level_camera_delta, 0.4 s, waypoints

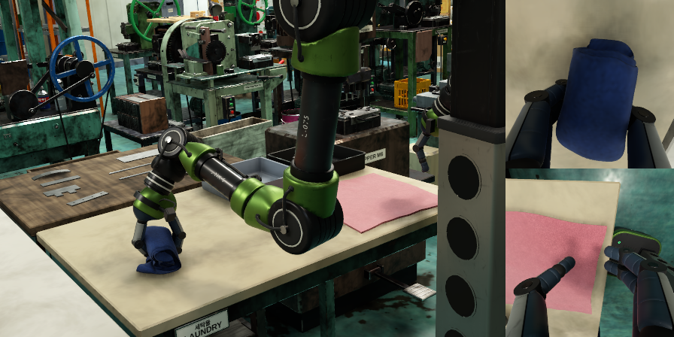R 416 491 1488, -4 100 3, 67 5 -74, 41, tips 0 -30 145, 12 28 146, -12 28 147. L -234 560 1238, 0 100 0, -89 1 -46, 17, tips 0 17 145, 12 -17 147, -12 -17 146. Base. Camera 581, -2 29 96, 100 7 0

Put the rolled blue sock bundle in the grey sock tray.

R500500500500500500501t500499500i500500500m500501500 L503455507500500500486t500499500i500502500m500502499 B500500500
